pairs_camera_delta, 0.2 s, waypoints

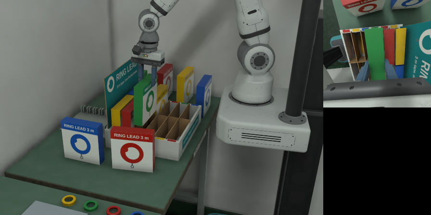R -52 -95 1433, -4 90 44, -94 -18 28, 35. Base. Camera 772, 1 -90 -43

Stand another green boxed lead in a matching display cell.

position x=+1 y=+12 z=+6 rotation rx=+0.0 ry=+0.0 rz=+0.1 grip=-4 | base forward=+0 left=+0 turn_left=+0.0
